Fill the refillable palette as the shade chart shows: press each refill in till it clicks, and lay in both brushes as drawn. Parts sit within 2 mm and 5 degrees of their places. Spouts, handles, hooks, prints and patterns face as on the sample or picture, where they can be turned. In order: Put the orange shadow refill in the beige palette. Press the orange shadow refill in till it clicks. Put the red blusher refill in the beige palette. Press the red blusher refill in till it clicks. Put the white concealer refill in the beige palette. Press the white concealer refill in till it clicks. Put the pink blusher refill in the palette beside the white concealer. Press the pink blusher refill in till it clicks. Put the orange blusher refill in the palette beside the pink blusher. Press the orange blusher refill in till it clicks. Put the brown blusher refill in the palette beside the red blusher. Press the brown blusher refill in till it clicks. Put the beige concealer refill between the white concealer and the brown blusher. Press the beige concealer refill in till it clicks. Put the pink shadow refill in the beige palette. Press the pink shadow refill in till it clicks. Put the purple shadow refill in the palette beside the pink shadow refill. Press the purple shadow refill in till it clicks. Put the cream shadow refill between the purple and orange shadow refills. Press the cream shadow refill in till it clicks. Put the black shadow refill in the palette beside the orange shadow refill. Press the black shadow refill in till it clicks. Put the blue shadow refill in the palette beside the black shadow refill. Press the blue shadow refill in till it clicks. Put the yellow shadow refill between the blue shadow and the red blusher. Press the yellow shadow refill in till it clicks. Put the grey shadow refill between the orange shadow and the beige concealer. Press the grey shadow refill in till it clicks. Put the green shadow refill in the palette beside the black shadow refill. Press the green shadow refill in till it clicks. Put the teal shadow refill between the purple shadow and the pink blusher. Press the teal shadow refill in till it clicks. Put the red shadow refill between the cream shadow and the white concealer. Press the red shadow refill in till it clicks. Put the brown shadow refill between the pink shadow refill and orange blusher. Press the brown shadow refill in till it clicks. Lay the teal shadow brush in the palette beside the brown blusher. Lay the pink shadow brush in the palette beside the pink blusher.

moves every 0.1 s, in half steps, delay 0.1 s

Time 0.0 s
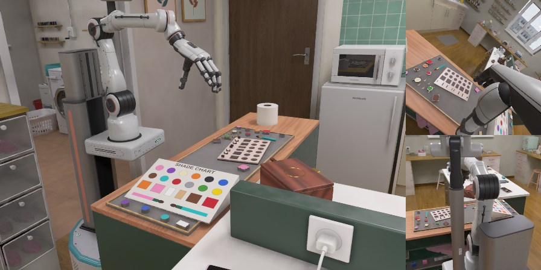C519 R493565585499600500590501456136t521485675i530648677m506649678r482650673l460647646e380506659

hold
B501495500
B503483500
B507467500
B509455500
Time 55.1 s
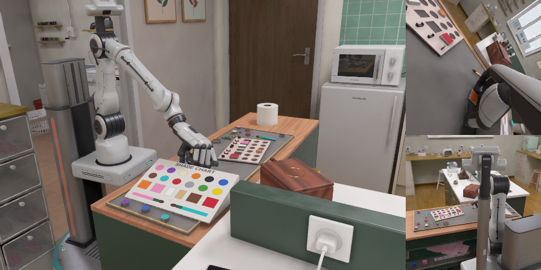C519 R487634520487596474590500457022t524536654i524597656m509562605r486557594l470555585e396521608

R497506501t500504500i500495500
Ri501495500
Rt500502500i500495500
Rt500502500
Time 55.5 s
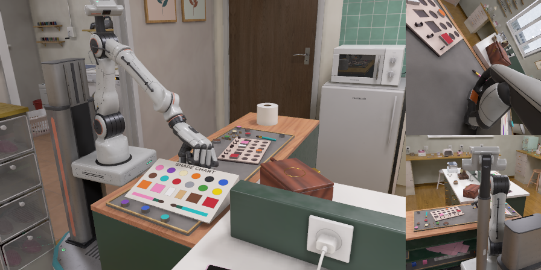C519 R487634520488596473590499457016t524541654i524594657m509562605r486557594l470555585e396521608

R494502504t500498500i500499499
R494498504t500501499i501496498m500500499r500500498l501500499
R501488507t500504498i501494497m500499495r500500496l501501496
R512476517r500500496
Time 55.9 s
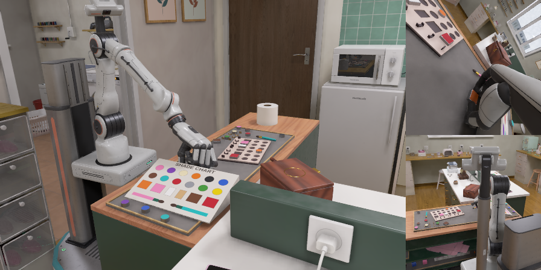C519 R486634521487596474590500457015t524540654i525592656m509562605r486557593l470555584e395521608

R525470536t500503499i500498500m500500495r500500496l501501496
R541470559m500500495r500500496l501501497
R554476574499498502500r500500496l500501497
R559486581t501503499i501496499m500500496r500501496l500500497
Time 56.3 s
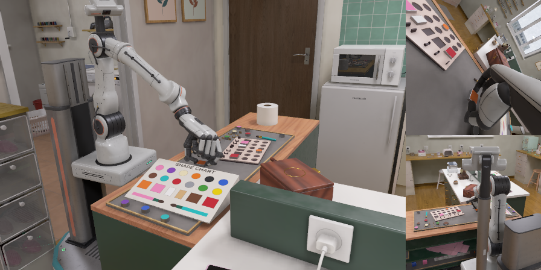C519 R494628530487596473590500457014t524541654i524592656m509561597r486557588l470557579e394521611

R562492584502498501500t501504499i501495498m500500496r500501496l500501497
R564496585503498499500t501505499m500500496r499501496l500501497
R561500586t501506498i501494498m500501496r499501496l500501497
R559502585501498498500t501507498l500501497
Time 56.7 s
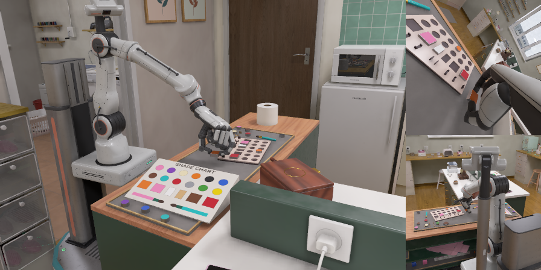C519 R507627548487595473591501458013t524541654i525591656m509561593r486558583l470558575e396521612

R560500584m500502498r500502498l500501498
R562500584503496499500i501493498m500502498r500502498
R560498584
R560498584
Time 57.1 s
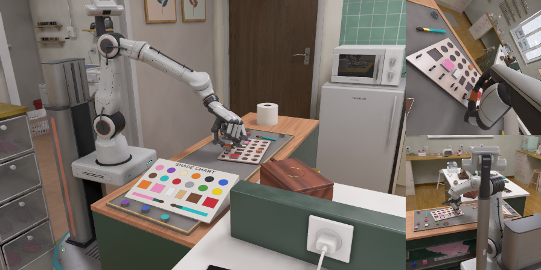C519 R521627567487595473592501460014t525542654i525591656m509564589r486560580l469559573e403522612

R561500586
R561500586500498500500
R558498583
R556498579503496499500
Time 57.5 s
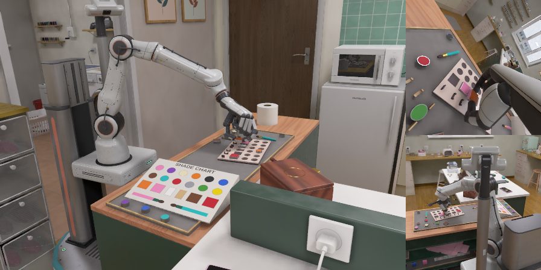C519 R535627586487595472592501460014t525542654i525591657m509564589r486560580l469559572e413524614

R545502563
R530506540
R514508522
R506506507
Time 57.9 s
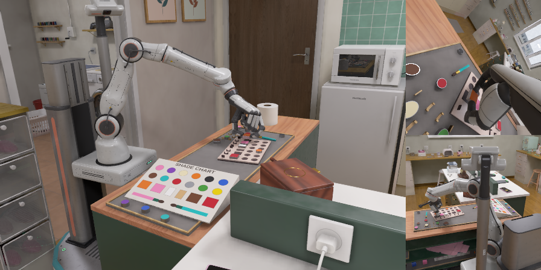C519 R544628598487595472592501462014t525542654i525591657m509564589r486560580l469559572e422527618

R500504500t500505499i500495498r499501499
Rt500503500i500497499r499501500
R496498498501500498500t500503499m500499502r500500501l501500501
R496498498r500500502l501499502
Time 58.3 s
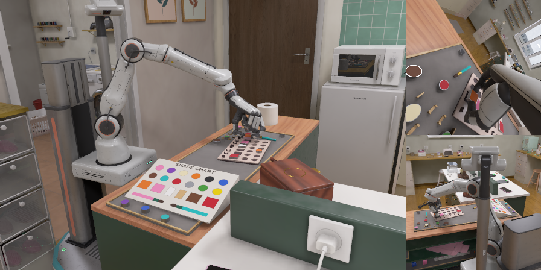C519 R544629599488595473592501462015t524541655i524591657m509564589r485561580l469559572e423528618

Rm500499503r500499502
R496500498
R496504498500502500500
R495508497
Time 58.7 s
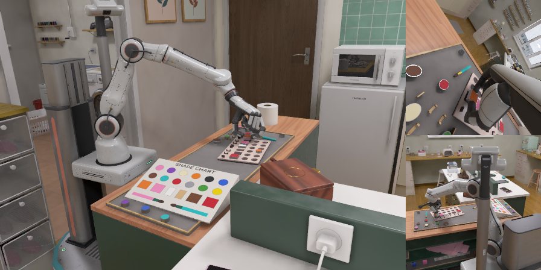C519 R544629599488596473592501462014t524541654i524591657m509563592r486560582l469558574e423528618

R496510498
R497508496t500502499i500498499
R497504496t500500501i500499500
R496502498t500499500i500501500
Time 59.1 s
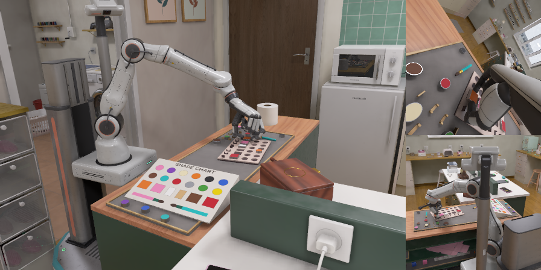C519 R544632598488596473592501461015t524541654i524591656m509563592r486560582l469558574e424528618

R498502499500502500500t500498500i500502501
Rt500498499i500503500
Rt500497500i500504501
R496494498i499504501
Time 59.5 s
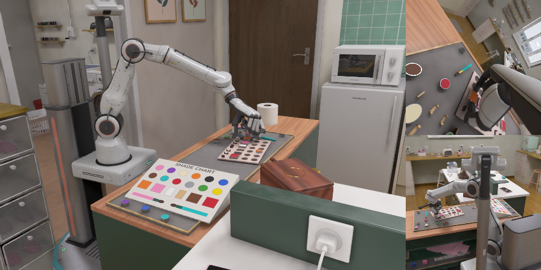C519 R544632598488596473592501460018t524538654i525592656m509563592r486560582l469558574e424528618

R496482498t500499500i499504501
R496478498503500499500t500508500i499500500m500499513r500497512l501497510
R496480498509500495500t500507500i500499500
R498488499514500493500i500499500
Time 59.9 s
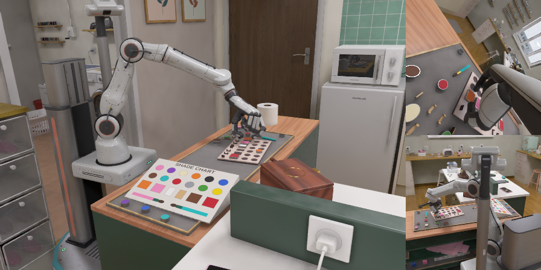C519 R544629598488596475592501460016t524541655i524596657m509561599r486557588l470556580e423528618

R500492500514500493500
R500496500514500493500l500500501
R499500497516500494500
R495500496516500494500t500501500
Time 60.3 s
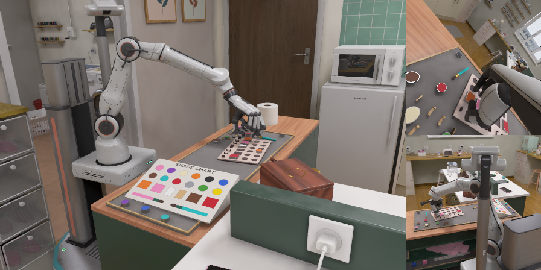C519 R544628599493599485592501460013t524544655i524595657m509562605r486557594l470555585e420526616

R495500496514500493500t500502500
R497502496515500492500
R497506496515500492500t500502500
R497508496512500494500
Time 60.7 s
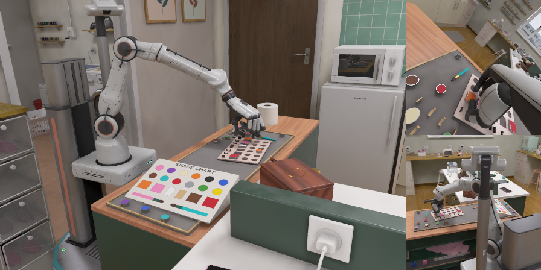C519 R544629599498600496592501460012t524546655i524595657m509562605r486557594l470555585e417525614

R496508498
R496512500t500501500
R498514499
R499518497
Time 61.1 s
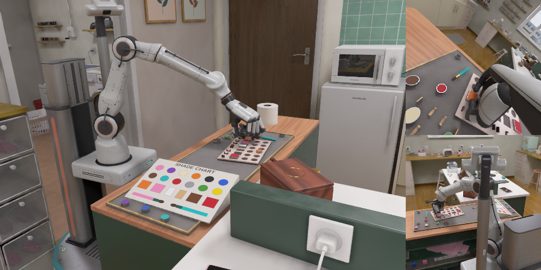C519 R544631599500600500592500460010t524547654i524595657m509562605r486557594l470555585e417525614

R499524497
R499526497t500497501i500498499r500500499l501500499
Rt501499501i501495498m500500497r500501497l501501497
Rt501501501i501493497m500499495r500500496l501501496
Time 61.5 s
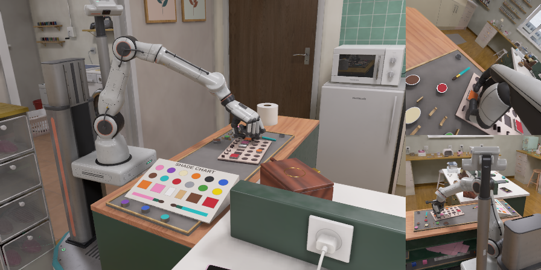C519 R544632599500600500592500460010t524547650i524594656m509562605r486557594l470555584e417525614

Rr500500496l501501496
R496520498t501499504i500498500m500500495r500500496l501501496
R496516498m500500496r500500496l500500497
R496508498m500501497r500501497l500501498
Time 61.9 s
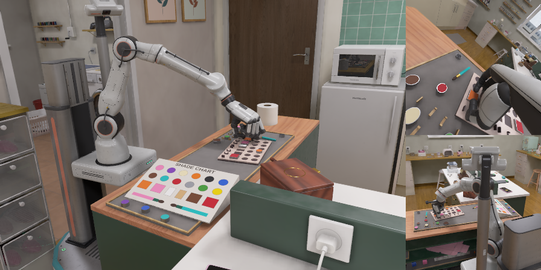C519 R544632599500600500592500460009t524547650i524593656m509561599r486557588l470557579e418526614

R496498498t501498503i500499499r500501499
R496486498t500495504i500501500m500500503r500500502l500500502
R492480498500498500500t500491503i500503500m500500508r500501505l500500504
R479480501500494500500t499492502m500500508r500501505
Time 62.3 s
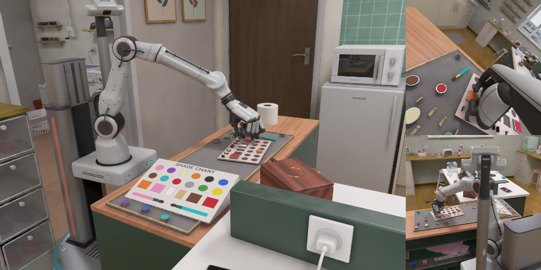C519 R544630599499600500592501461012t524544654i524593656m509562599r486557588l470557579e417525614

R457488502500486500500r500500503l500500502
R434494504501476498500r500500503l500499502
R418496505501470498500t500499500r500499502
R411498507500468500500l500499502
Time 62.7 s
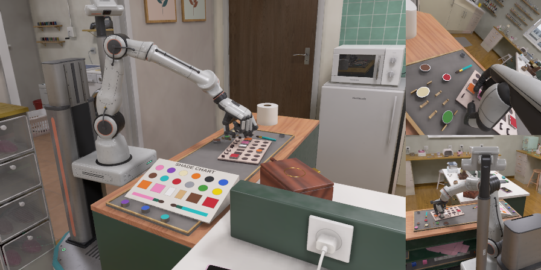C519 R534628600500600500596500473020t524537655i524596656m509562605r486558593l469557583e408523614

R411498507502466501500l501499501
R412500507501466503500l501499501
R426502507501472503500
R446504506503480504500
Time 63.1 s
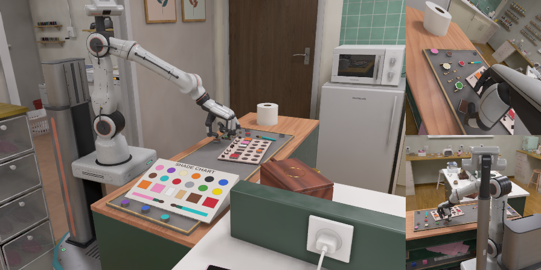C519 R515628601501600499600499497021t524537655i524596656m509562605r486557594l470555584e391520615

R470502503503488504500
R488500501
hold
hold
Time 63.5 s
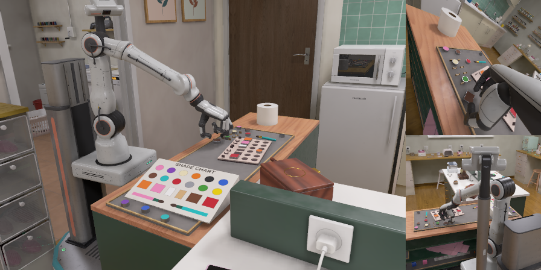C519 R509629602500600500600500505021t524537655i524596656m509562605r486557594l470555584e385520616

R499500497500500500500
hold
R498498499
hold
hold
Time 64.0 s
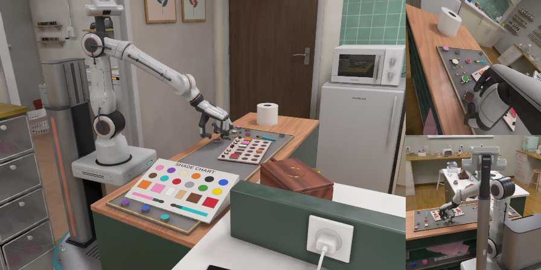C519 R509629602499600500600501505021t524537655i524596656m509562605r486557594l470555584e386520616

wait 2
R501508498
R503516499
R505520498
R506520501
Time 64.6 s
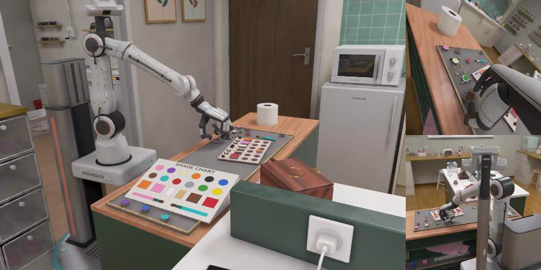C519 R510631602499600500600501505021t524537655i524596656m509562605r486557594l470555584e387520616

R503516499
R500512500t501503500i500498500
Rt501505500i500495501
R498502499
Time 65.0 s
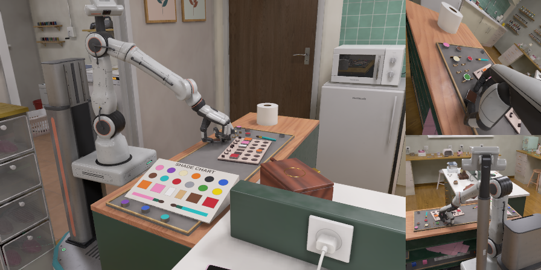C519 R511634602499600500600501505020t524537655i524595656m509562605r486557594l470555584e390520615

R498502499t500503500i500495500
Rt499499499i500498499
Rt500502498i501496498m500500497r500500498l500501498
R498500499t500505498i501494497m500499495r500500496l501500496
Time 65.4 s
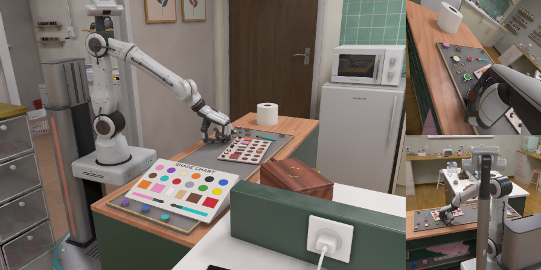C519 R511635602500600500600500505015t524540655i524592657m509562605r486557594l470555584e390520615

R498494499t501506498i501494497r500500496l501501496
R499486497t501507498i501493498m500500495r500500496l501501496
R503478488500504500500m500500495r500500496l501501496
R509472476500508500500r500500496
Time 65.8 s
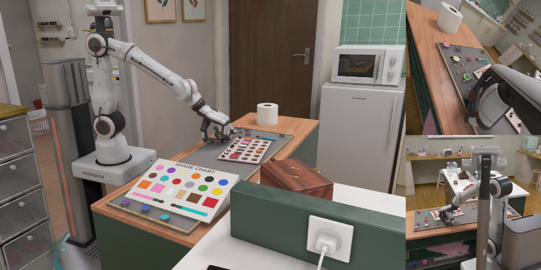C519 R511634602499600500600501505014t524541654i525590656m509561600r486557589l470556580e389520615

R520472454500514500500m500500496r500501496l500501497
R528474431500520500500m500500496r499501496l500501497
R533482421500524500500
R535490417500526500500m500501496r499501497l500501497
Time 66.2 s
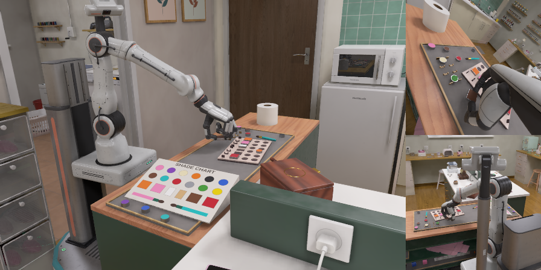C519 R515628592499600501600501495013t524541654i525590656m509561594r486558584l470558575e392520614

R536496415498528499500
R535500417498526499500m500502498r500502498l500501498
R533504421498526499500
R531508424496524498500
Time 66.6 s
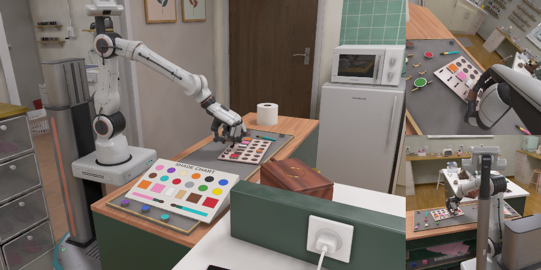C519 R523627574499600502597501475014t524541654i525590656m509563590r486558581l469559573e401522610

R524508445496518498500i501493497m500501499r499502498
R514506467496510498500
R505502485496504498500
hold
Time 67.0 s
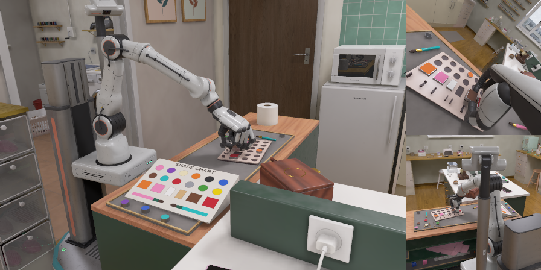C519 R528629562499600501593501462015t524541654i525590656m509564589r485561580l469559572e409523607

hold
hold
hold
R500504500500502500500
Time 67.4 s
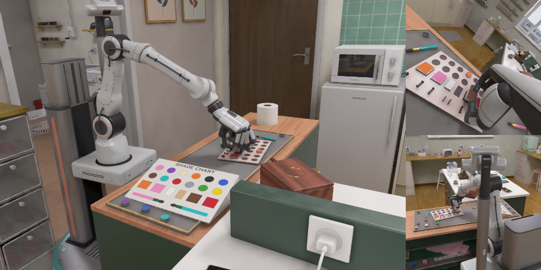C519 R529629561500600500592501462015t524541654i525590656m509564589r485561579l469559572e409523606

R500508500500506500500
R497510501
R497510501500504500500t501505499i501495498
R498508499t500502500i500498500
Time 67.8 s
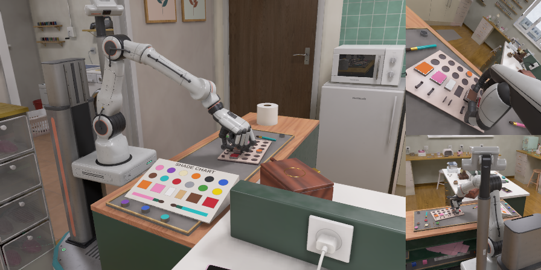C519 R529631562499600500591501459015t524541654i525590656m509564589r485561579l469559572e409524606

R498506499t500499500i500501500
Rt500499500i500501500
Rt500498499i500502499
Rt500498500i500503500
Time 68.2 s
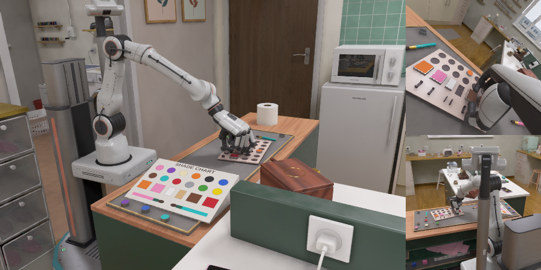C519 R529632561499600500591501458017t524539654i525591656m509564589r485561579l469559572e410524606

R498498499t499497500
R500486500t499499500i499503500
R499474502t500505501i500498501m500498517r501496514l501496513
R497474501t500507500i500496500l500496513
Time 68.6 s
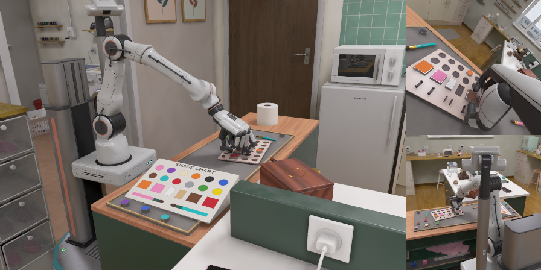C519 R529632561499600500591501458021t524537654i524594656m509564589r485561579l469559572e410524606

R497484501t501506500r501498512
R501492503i500495500l500500503
R504496506i500495500r499500501l501500500
R502498505t500501500i501495500r499500500
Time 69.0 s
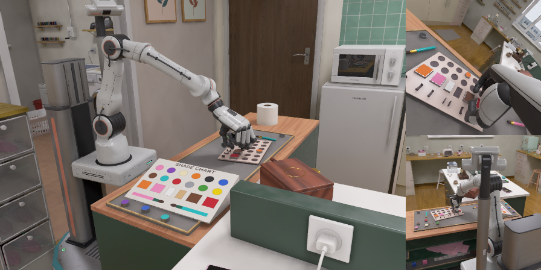C519 R529628562499600500591501458011t524544654i525590656m509562605r487557594l469555585e409523607

R501500503t500502500i501495500
Rt500503500i501495500
R498502499t500504500i500495500
R498504499t500504500i500495500
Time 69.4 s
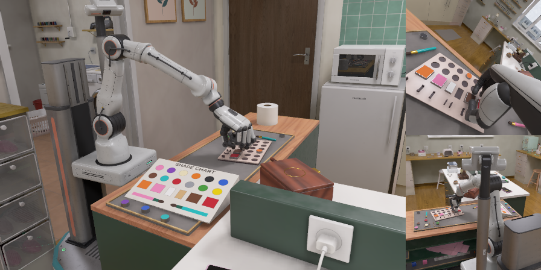C519 R530628563499600500591501458006t524546654i526584657m509562606r486557594l470555585e409523607

R497506501t500504500i500495500
R497508501t500504500i501495500
R498512499t500504500i501495500
R498514499t500504500i501496500
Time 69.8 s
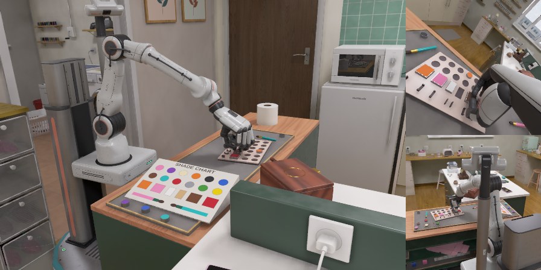C519 R530630563499600500591501458000t524551655i526577657m509562606r486557594l470555585e410524607

R496520500t500504500
R495524502t500504500
R495528502
R495530502t500504500
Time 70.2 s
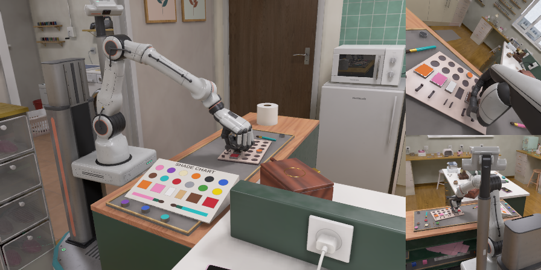C519 R530631562500600500591500458000t524554654i527574655m509562606r486557594l470555585e410524606

hold
Rt500503501
Rt500503501
R494528504
R494520504t500501500i499500501m499500499r500500499
R494512504i500499500m500500498r500500498l501501498
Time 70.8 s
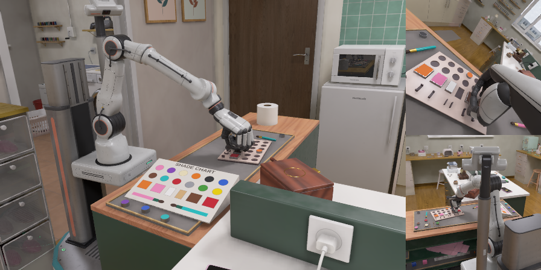C519 R530631562501600500591500458000t524556654i527575655m509562606r486557594l470555585e410524606

R495500502t500496500i499504501m500500498l501501499
R493486501t500487502i498515502m500499500r500501500
R484480497497498501500t500483500i498515500m500500501r500500502l500500501
R470480488497496501500t500484501i498516500
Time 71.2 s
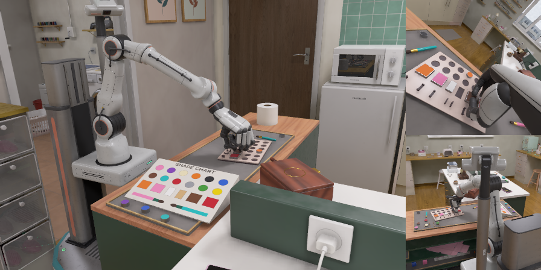C519 R529629562499600500591501458003t524548655i526584657m509562604r486557593l470556583e409524607

R442490477495494502500i499510500
R421496467492490503500t500496500
R409498464492488503500i499503500
R404500459492488503500
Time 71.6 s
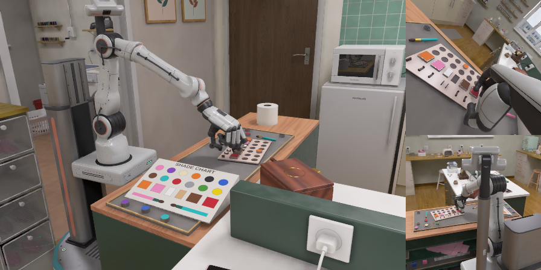C519 R516627557498600495593500464022t524536655i524597656m509562605r486557594l470556584e401522609

R401500458491488505500
R400500459491486505500
R400498459491486505500
R401500458490488506500
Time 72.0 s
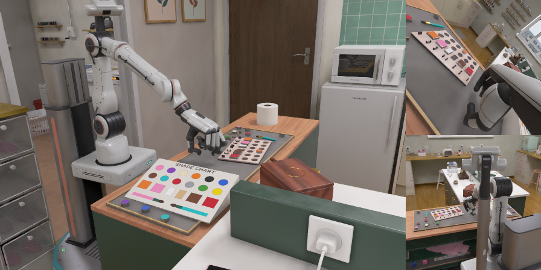C519 R494627548498599489596499474023t524536654i524598656m509562605r486557594l470556584e389520615

R402500458490488506500
R402502458491488505500
R404502459491488505500
R413506464491488505500
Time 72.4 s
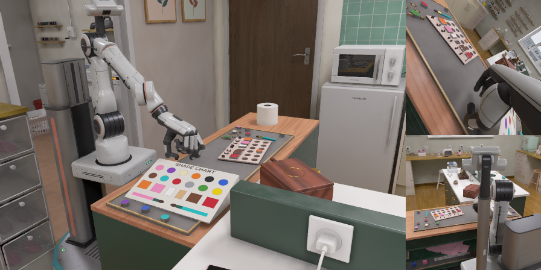C519 R473627538498598481598499483023t524536654i524598656m509562605r486557594l470556584e381521623

R436506472494492504500
R459506483497496505500
R480504491498498504500
hold
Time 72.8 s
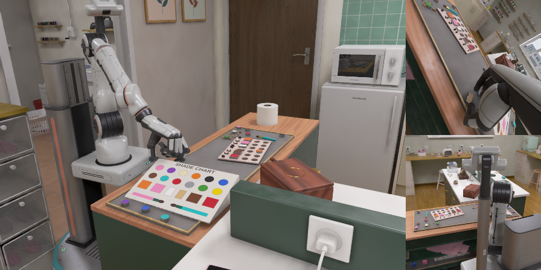C519 R461628533498597477599499488023t524536654i524598656m509562605r486557594l470556584e381521627

R500500500
hold
hold
hold
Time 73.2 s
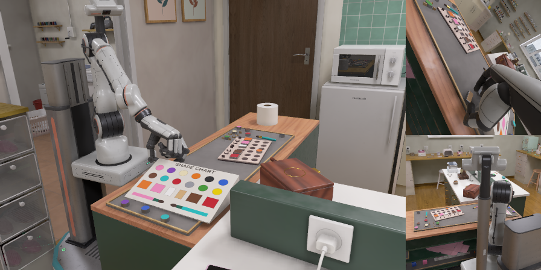C519 R461628533497597477599500488023t524536654i524598656m509562605r486557594l470556584e381521627

R500500500
hold
R500500500
hold
R500500500
hold
R502504501
R504510500
R504516500
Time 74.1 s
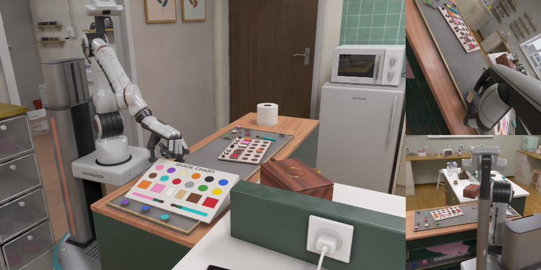C519 R461629533497597477599500488023t524536654i524598656m509562605r486557594l470556584e381521627

R505516498
R504516500
R503512499
R502506501
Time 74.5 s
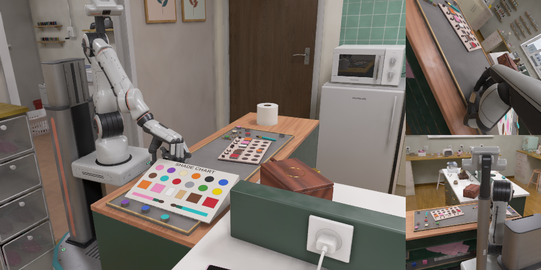C519 R462633533497597477599500488023t524536654i524598656m509562605r486557594l470556584e382521624

R503500499
R507500499
R513500500
R516500499
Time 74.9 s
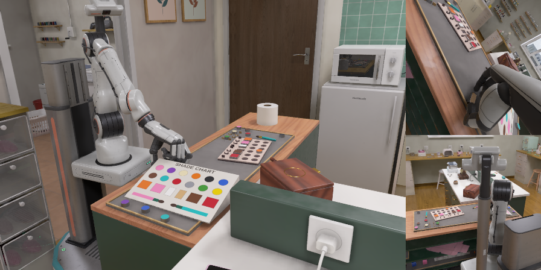C519 R464633532497597477599500488023t524536654i524598656m509562605r486557594l470556584e383521623

R519500498
R519500498
R516502499500500500500
R513502500
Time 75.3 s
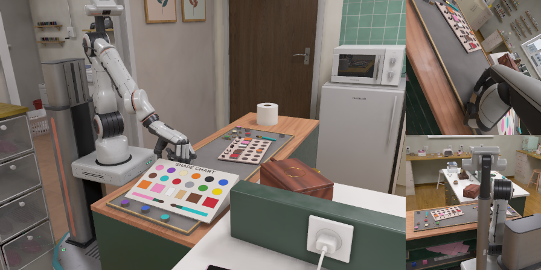C519 R468634532497597477599500488023t524536654i524598656m509562605r486557594l470556584e384521621

R509502500
R504500500
hold
R500500500
